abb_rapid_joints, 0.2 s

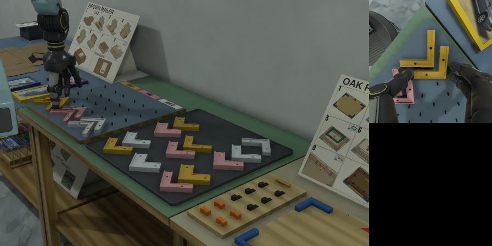R joints -65 46 -6 108 9 26 -7, 372 552 51, 1 1 -100, 50 86 2, 88, tips 0 -57 176, 30 54 178, 0 55 178, -30 113 165. Torso joints 563. Base. Camera 117 -1204 693, 36 85 -40, 92 -39 1
MoveAbsJ [-65.2,45.6,-5.9,108.2,9.5,25.7,-7.2], vmax, fine, tool0;
g_MoveTo 88.3;
Set_thumb [0.0,-56.9,175.7];
Set_index [30.3,53.9,178.0];
Set_middle [0.0,54.7,178.1];
Set_ring [-30.3,113.4,165.3];
Set_torso [562.5];
Set_base [0.0,0.0,0.0];

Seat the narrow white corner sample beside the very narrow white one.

MoveAbsJ [-63.6,43.5,-6.0,109.5,8.9,26.5,-8.4], vmax, fine, tool0;
g_MoveTo 88.9;
Set_thumb [0.0,-57.2,175.7];
Set_index [30.3,54.6,177.9];
Set_middle [0.0,55.5,178.0];
Set_ring [-30.3,121.4,159.3];
Set_base [0.1,0.0,0.0];
